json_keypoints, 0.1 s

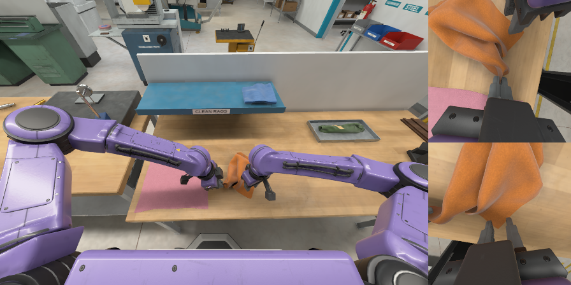R 351 -152 54, 0 0 -100, 43 -90 0, 27. L 353 -20 63, 1 -37 -93, -100 -4 0, 4. Base. Head 0 52. Camera 126 1 635, 62 0 -79, 0 -100 0
{"right": {"points": [351.5, -151.6, 174.3, 341.4, -130.4, 54.3, 361.5, -173.1, 54.3]}, "left": {"points": [351.4, 25.1, 174.3, 341.1, -20.1, 63.0, 364.8, -19.3, 63.0]}, "base": [0.0, 0.0, 0.000], "head": [0.002, 0.907]}

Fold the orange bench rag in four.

{"right": {"points": [351.4, -147.8, 172.6, 341.6, -126.5, 52.6, 360.9, -169.5, 52.6]}, "left": {"points": [351.7, 24.7, 174.4, 340.3, -20.3, 63.1, 365.6, -19.5, 63.0]}}
